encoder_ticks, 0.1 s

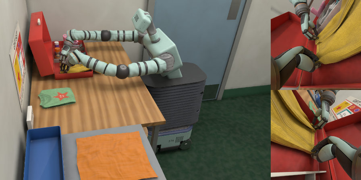R joints 109 39 -50 50 105 -70 -16, 811 -76 807, 26 0 -97, 48 87 13, 0, tips 13 35 103, 18 46 105, 3 44 104. L joints 109 38 -49 47 109 -70 -22, 810 64 804, 26 -5 -96, -42 89 -16, 0, tips 13 -37 102, 18 -49 105, 3 -47 104. Torso joints 31. Base. Camera 836 1610 1671, -27 -79 -55, -96 28 7
3287,2494,1476,2616,3239,1247,1871,0,13,35,103,18,46,105,3,44,104,3285,2476,1486,2583,3287,1254,1800,0,13,-37,102,18,-49,105,3,-47,104,31,0,0,2048

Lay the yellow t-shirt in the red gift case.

3285,2494,1476,2617,3237,1249,1871,0,14,47,98,17,36,101,4,42,103,3283,2476,1486,2584,3286,1257,1799,0,15,-47,98,17,-41,101,4,-45,103,31,0,0,2048
